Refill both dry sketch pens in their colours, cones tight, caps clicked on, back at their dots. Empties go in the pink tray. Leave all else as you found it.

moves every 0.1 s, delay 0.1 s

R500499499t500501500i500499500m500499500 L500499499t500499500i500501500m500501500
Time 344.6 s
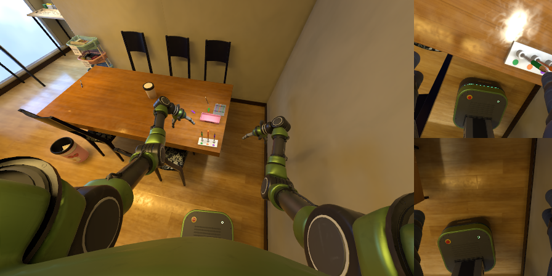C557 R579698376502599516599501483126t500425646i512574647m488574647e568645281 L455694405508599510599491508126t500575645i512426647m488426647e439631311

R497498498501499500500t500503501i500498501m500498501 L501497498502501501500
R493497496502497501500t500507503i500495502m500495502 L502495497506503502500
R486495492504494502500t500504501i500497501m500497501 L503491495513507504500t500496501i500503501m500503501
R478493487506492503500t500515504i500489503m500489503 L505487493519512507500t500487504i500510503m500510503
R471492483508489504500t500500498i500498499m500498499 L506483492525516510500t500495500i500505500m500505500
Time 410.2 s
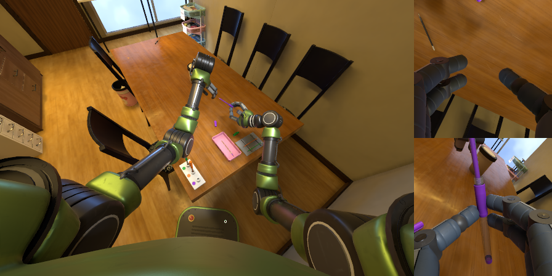C557 R536638395453518587562437547005t500488645i512510646m488510646e561651276 L503635418540590519419524554035t500527646i512475647m488475647e471620325

R487477502486483527500 L462510529503460474500t500503500
R487477502486482527500 L463510529503460475500t500504499i500496499m500496499
R487477502486482527500 L464511529503461476500
R488478502486483526500 L466512527503463478500t500503500i500497500m500497500
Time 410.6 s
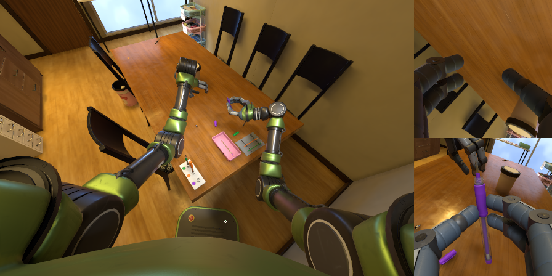C557 R531630396432514572566467568005t500488645i512510646m488510646e565646287 L491638429551575543414549515043t500531646i512471647m488471647e461623325

R489480502486485524500 L470512524502466480500t500502500i500497500m500497500
R490484501489488519500 L477509517501474484500
R492487500492491514500 L484506512501481489500t500501500
R495492500496495508500
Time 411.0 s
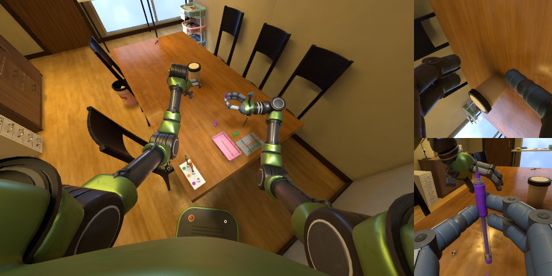C557 R527624396418503557557497582005t500488645i512510646m488510646e567641296 L481642438546562564429568485049t500533645i512467647m488467647e456625325

L496501502
L499499500500499499500
hold
L500499499
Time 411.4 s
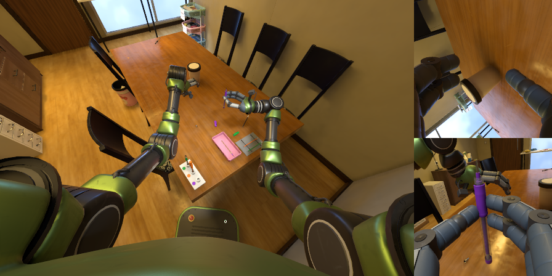C557 R526622396416499554553504584005t500488645i512510646m488510646e567640298 L479643440543560568434572479050t500534645i512467647m488467647e456625324

hold
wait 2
R501499498
L501499498
hold
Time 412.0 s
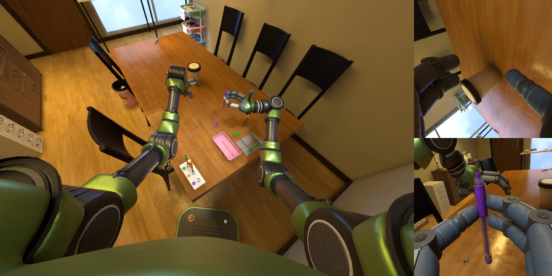C557 R526622396416499554554504584005t500488645i512510646m488510646e567640298 L479643440543559568434572479050t500534645i512467647m488467647e456625325

hold
L500499499
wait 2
Lt500503501i500498501m500498501
Lt500512503i500488503m500488503
Lt500527503i500477503m500477503
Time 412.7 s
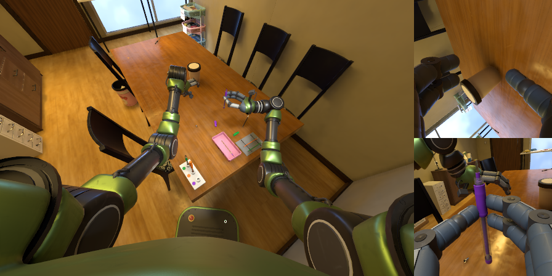C557 R526622396416499554554504584005t500488645i512510646m488510646e567640298 L479643440543559568434572479051t500534645i512467647m488467647e456625324

Lt500535500i500466500m500466500
Li500470497m500470497
Lt500518497
Lt500508498
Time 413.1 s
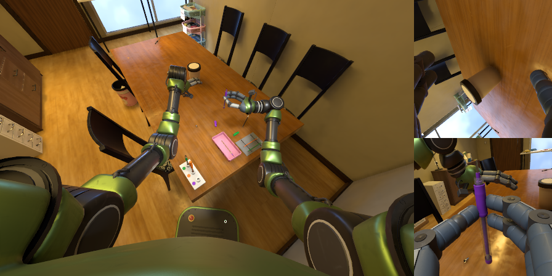C557 R526622396416499554554504584005t500488645i512510646m488510646e567640298 L479643440543559568434572479115t500567648i512435649m488435649e456625325

hold
hold
L500500497500497498500t500499500i500501500m500501500
L500501495500494496500t500497500i500503500m500503500
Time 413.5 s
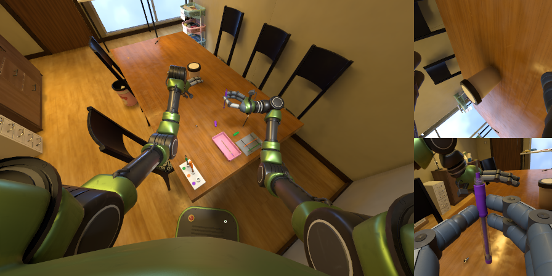C557 R526622396416499554554504584005t500488645i512510646m488510646e567640298 L479643440543559568434572479126t500575646i512427647m488427647e456625325

L500504491500489492500t500497501i500502501m500502501
L501506489500485489500t500498500i500502500m500502500
L501508486500482486500t500496500i500504500m500504500
L502509485499480484500t500497499
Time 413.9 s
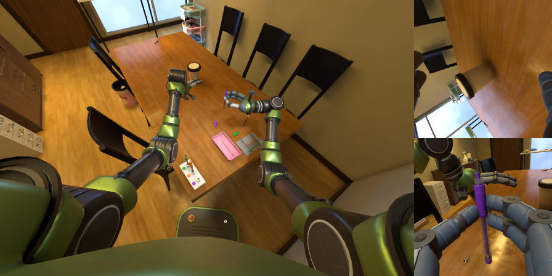C557 R526622396416499554554504584005t500488645i512510646m488510646e567640298 L479644438539556573444578471125t500572646i512430647m488430647e456628322

L502509484499479483500t500497499i500504499m500503499
L503508485498479483500t500497499i500504499m500504499
L503509485498479484500t500496500i500504500m500504500
L502509485497478484500t500495500i500505500m500505500
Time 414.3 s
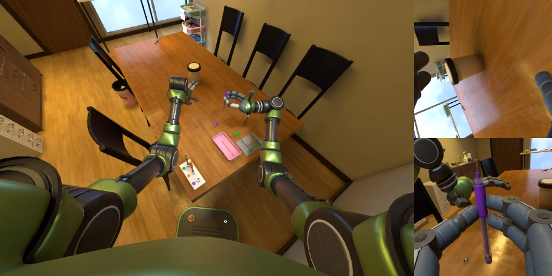C557 R526622396416499554554504584005t500488645i512510646m488510646e567640298 L480647433531550581468586459114t500567645i512436647m488435647e456634316

L502509484496478484500t500495500i500505500m500505500
L502508484496478484500t500495500i500505500m500505500
L502508485495479484500t500495500i500505500m500505500
L502508485495479485500t500495500i500505500m500505500
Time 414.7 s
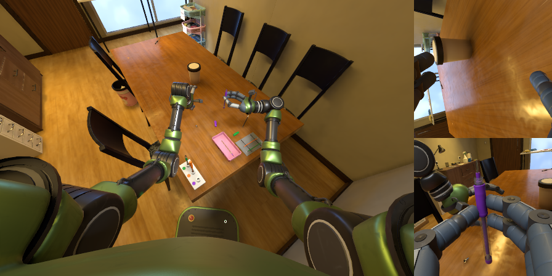C557 R526622396416499554554504584005t500488645i512510646m488510646e567640298 L480650429518549585496587451103t500561646i512441647m488441647e456638311

L502508485494479485500t500495500i500505500m500505500
L502508485493478485500t500495500i500505500m500505500
L502508486493478485500t500495500i500505500m500505500
L502508486492478485500t500495500i500505500m500505500
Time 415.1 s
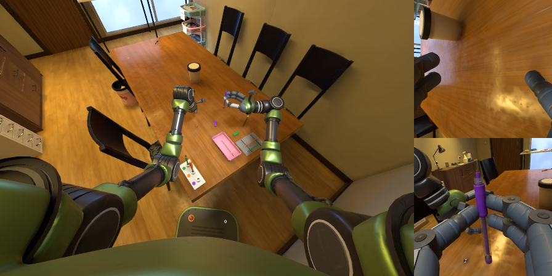C557 R526622396416499554554504584005t500488645i512510646m488510646e567640298 L481653424506553584524581447091t500555646i512447647m488447647e457640307

L502508486492479485500t500495500i500505500m500505500
Ri500486493m500489495 L503507486491479485500t500495500i500505500m500505500
L502507486491479486500t500495500i500505500m500505500
L502507486490479486500t500495500i500505499m500505499
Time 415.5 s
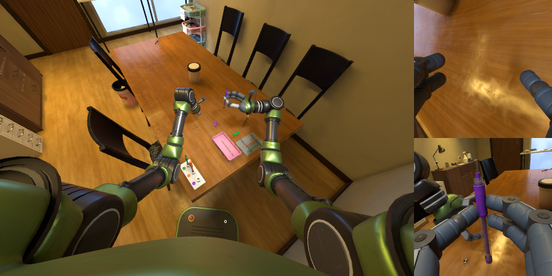C557 R526622396416499554554504584005t500488645i512510646m488510646e567640298 L481656419495561579550570449080t500549646i512452646m488452646e457641305

L502508486489479486500t500495498i500505497m500505497
L502508486489479486500t500495496i500506494m500505495
L501508486488479487500t500494494i500505494m500505494
L501507486488479487500t500498499i500501500m500501500
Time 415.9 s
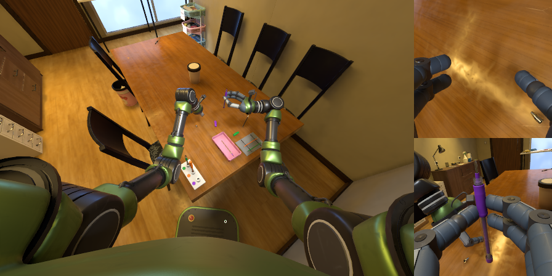C557 R526622396416499554554504584005t500488645i512510646m488510646e567640298 L482660415488572569572554456067t500543643i512460642m488459643e458641305

L501507487487479487500t500495499i500503500m500503500
L501507487487480487500t500496493i500504493m500505493
L501508487486480488500t500496493i500504493m500504493
L501508487486480488500t500495489i500503492m500506489
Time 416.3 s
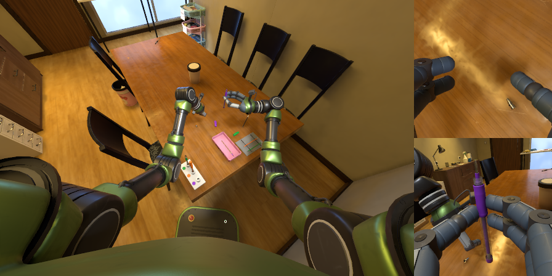C557 R526622396416499554554504584005t500488645i512510646m488510646e567640298 L482663410484583553588536469056t500537638i512465638m488464639e458641307

L501507487485480488500i500503494m500503494
L501507487485481488500t500496495i500504496m500504496
L501507487485481488500t500495499i500505498m500504499
L501508487484481489500i500504499m500504499
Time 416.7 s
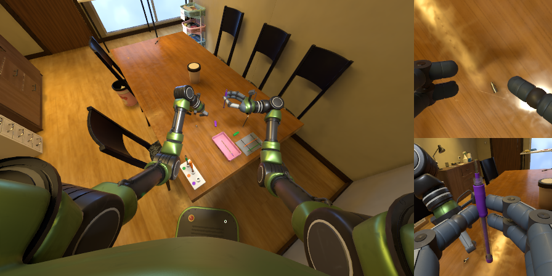C557 R526622396416499554554504584005t500488645i512510646m488510646e567640298 L483666406486593535597520485047t500533630i512468631m488469631e457639308

L500508487484481489500t500495500i500505500m500505500
L500508487483482489500t500494500i500505500m500505500
L500509488484483490500t500494500i500505500m500505500
L500510489485485491500t500494500i500505500m500505500
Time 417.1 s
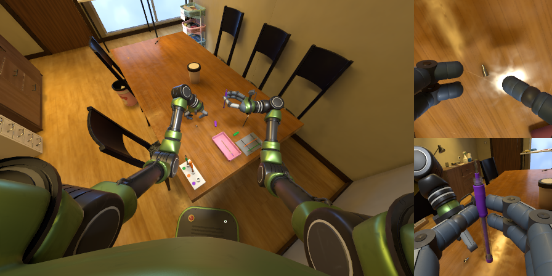C557 R526622396416499554554504584005t500488645i512510646m488510646e567640298 L483669401493599514600506505036t500526630i512474631m488474631e456638310

L500513492489489493500t500495500i500505500m500505500
L500515494493493496500t500496500i500505500m500505500
L500514496496496498500t500498499i500502500m500501500
L500512497t500496498i500503499m500503499
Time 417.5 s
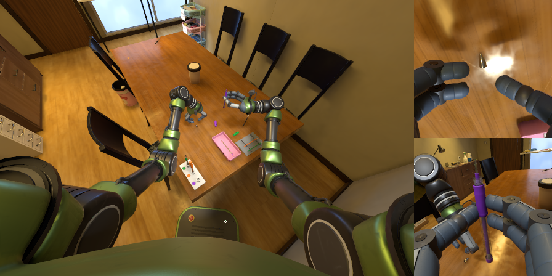C557 R526622396416499554554504584005t500488645i512510646m488510646e567640298 L483673398499600501599500517024t500521630i512479631m488480631e454637311

Lt500498499i500501499m500501499
L500503499t500497499i500502499m500502499
Lt500501501i500501500m500501500
Rt500516493i500487494m500488495
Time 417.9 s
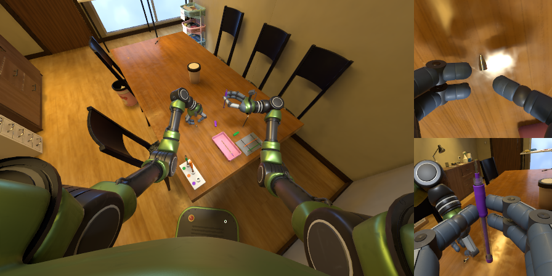C557 R526622396416499554554504584005t500488645i512510646m488510646e567640298 L483676398500600500598500518020t500518628i512481630m488481630e454638311

Lm500500501
hold
L500500499
L499503500
L499507500
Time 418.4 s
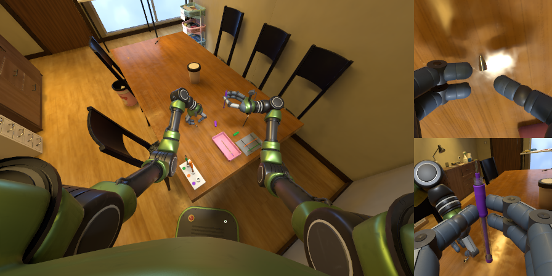C557 R526622396416499554554504584005t500488645i512510646m488510646e567640298 L483676398500600500598500518021t500519629i512481630m488481631e454638311

L499512500
L499516500
L500518500501501500500
L500517500
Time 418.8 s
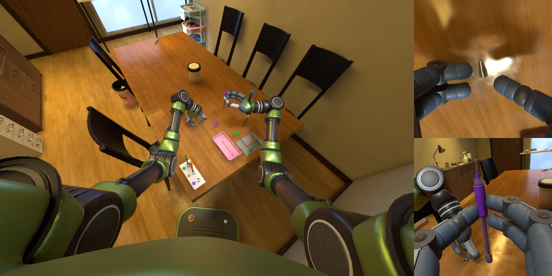C557 R526622396416499554554504584005t500488645i512510646m488510646e567640298 L483680399500600500598500518021t500519629i512481630m488481631e454638311

L500514499
L500511499
L499507499
L500504499
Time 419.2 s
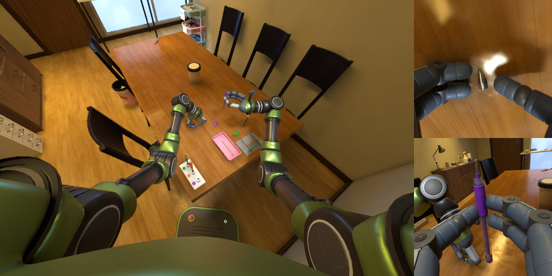C557 R526622396416499554554504584005t500488645i512510646m488510646e567640298 L483685399500600500599500517021t500519629i512481630m488481631e454639310

hold
Lt500496500i500504500m500504500
Lt500496500m500505500
L499501499t500496500i500505500m500505500
Lt500496501i500505501m500505500
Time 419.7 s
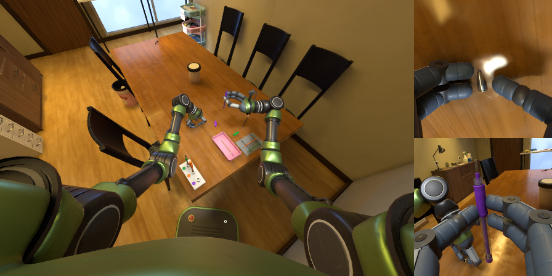C557 R526622396416499554554504584005t500488645i512510646m488510646e567640298 L483686399500600501599500517016t500517629i512484630m488484631e454639310

Lt500496501i500505500m500505500
Lt500496501i500505500m500505500
Lt500496501i500505500m500505500
Lt500495500i500505500m500505500
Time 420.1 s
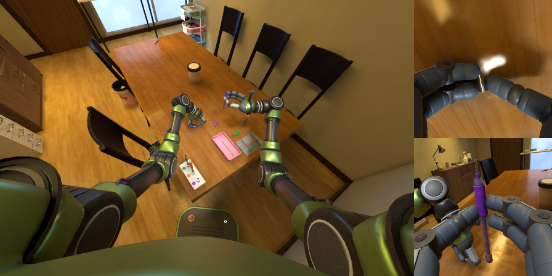C557 R526622396416499554554504584005t500488645i512510646m488510646e567640298 L483686399500600501599500517006t500512629i512489631m488489631e454639310

Lt500501500i500505500m500500499
Lt500499499i500501499m500502499
Lt500498498i500500499m500503498
hold
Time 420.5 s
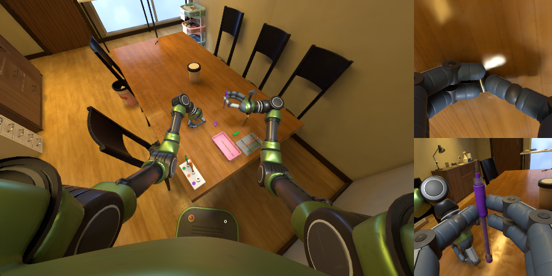C557 R526622396416499554554504584005t500488645i512510646m488510646e567640298 L483686399500600501599500517002t500511629i512493631m488490631e454639310

hold
hold
L499499498
L500497498
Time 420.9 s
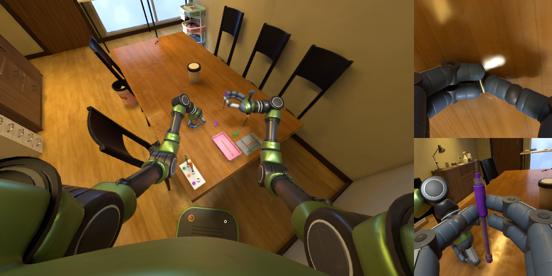C557 R526622396416499554554504584005t500488645i512510646m488510646e567640298 L483686399500600501599500517001t500510628i512493630m488491631e454639310

L500493499
L500488499t500499500m500502499
L500482499
L500479499
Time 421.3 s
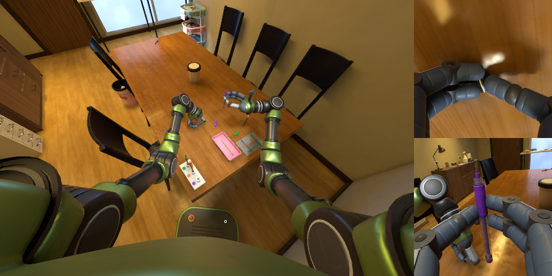C557 R526622396416499554554504584005t500488645i512510646m488510646e567640298 L483684399500600500599500517001t500510628i512493630m488491631e454639310

L500481499
L500485499
L499491499
hold
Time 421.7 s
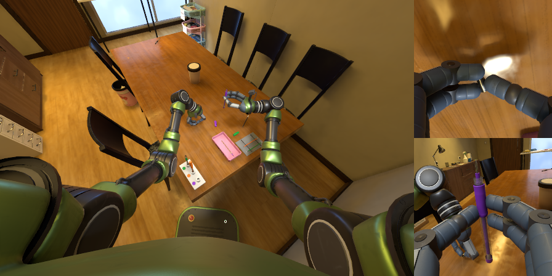C557 R526622396416499554554504584005t500488645i512510646m488510646e567640298 L483678399500600501599500517001t500510629i512493630m488491631e454638311

hold
hold
L502491499503502499500
L506482498507505497500
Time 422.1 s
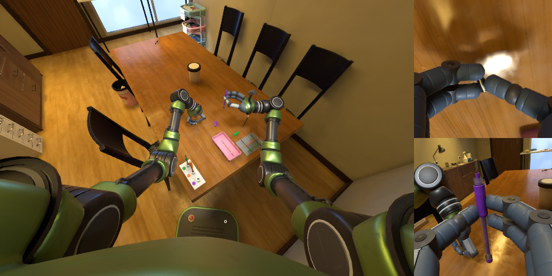C557 R526622396416499554554504584005t500488645i512510646m488510646e567640298 L483677399500600501599500517001t500510629i512493630m488491631e454638311

L511467497514510495500
L515454496520514493500i500501500
L519444496526518491500t500498499
L522438496529521490500m500503498
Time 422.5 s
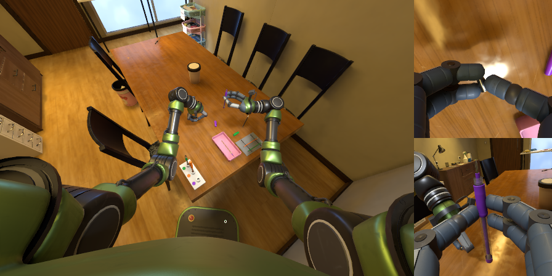C557 R526622396416499554554504584005t500488645i512510646m488510646e567640298 L487666398507598517600492505001t500510629i512493630m488491631e454640308

L524437495532523489500
Ri500488495 L526436495534525489500
L526438495535526488500
L527439496536526487500
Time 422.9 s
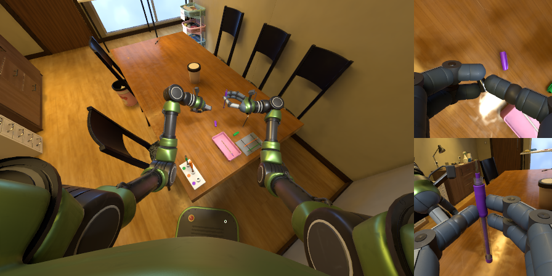C557 R526622396416499554554504584005t500488645i512510646m488510646e567640298 L495645398527584547595484474000t500510629i512494630m488491631e453644303

L527442496537527487500
L527445497538527487500
L527449498538527487500
L528453499538527486500
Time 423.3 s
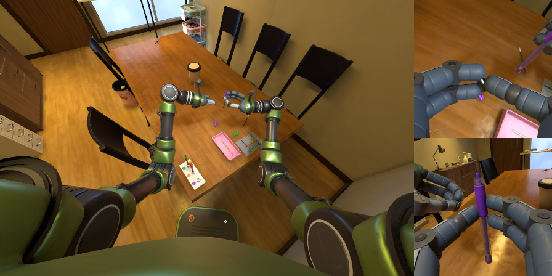C557 R526622396416499554554504584005t500488645i512510646m488510646e567640298 L505625398555554564580490440000t500510629i512494630m488491631e452645301

L529456499538527486500
L529460499539527486500
L528465499538527487500
L527469500537526487500
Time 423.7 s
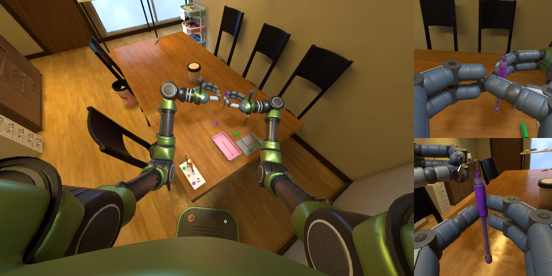C557 R526622396416499554554504584005t500488645i512510646m488510646e567640298 L516610398580516558557511419000t500510629i512494630m488491631e452643304

L525475500533524489500
L521481500529520490500
L516490499522515493500
L511498499515510495500
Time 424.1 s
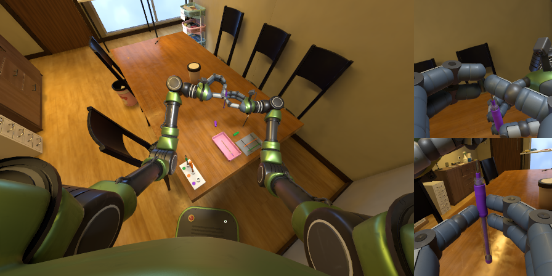C557 R526622396416499554554504584005t500488645i512510646m488510646e567640298 L524602397593487535537537415000t500510629i512494630m488491631e454637312

L506505498509506497500
L502509498
L500509499
L500507499
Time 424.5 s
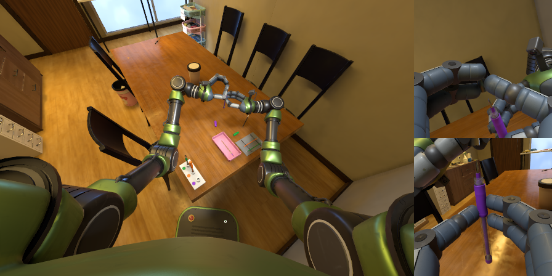C557 R526622396416499554554504584005t500488645i512510646m488510646e567640298 L526603397594480526533544417000t500510629i512494630m488491631e456634315

L500504499
hold
hold
hold
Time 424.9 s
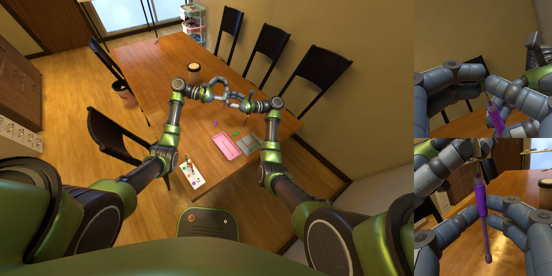C557 R526622396416499554554504584005t500488645i512510646m488510646e567640298 L526605397594480527533544417000t500510629i512494630m488491631e456634315

hold
L499500499501500500500
L499501499
L499503500502500501500
L499505500
L499506499
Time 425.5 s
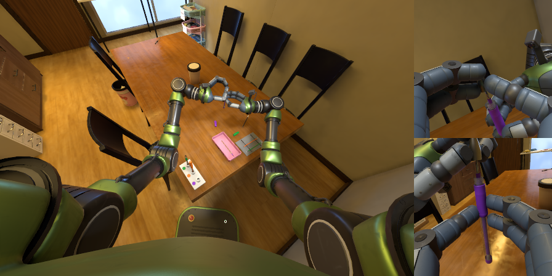C557 R526622396416499554554504584005t500488645i512510646m488510646e567640298 L526606397594480526533546417000t500510629i512494630m488491631e455634315

L500506499501500500500
L500505498
L500504499
hold
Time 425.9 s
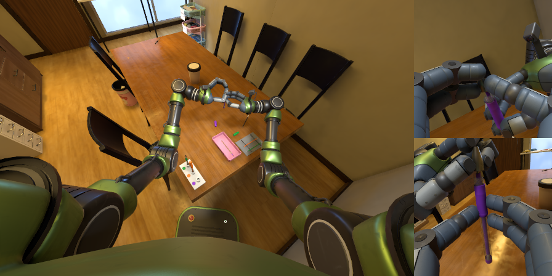C557 R526622396416499554554504584005t500488645i512510646m488510646e567640298 L526608397594480526533546418000t500510629i512494630m488491631e455635315

L499501499
hold
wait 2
L500500498501500501500
L500500498502500501500
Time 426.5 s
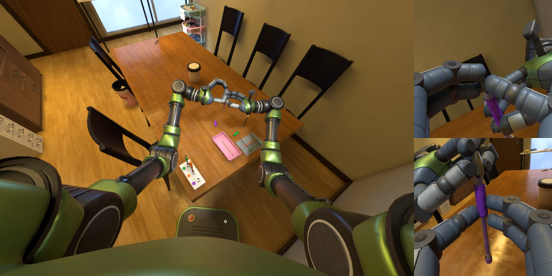C557 R526622396416499554554504584005t500488645i512510646m488510646e567640298 L526609397594480526533546418000t500510629i512494630m488491631e455635315

hold
hold
hold
L500500498
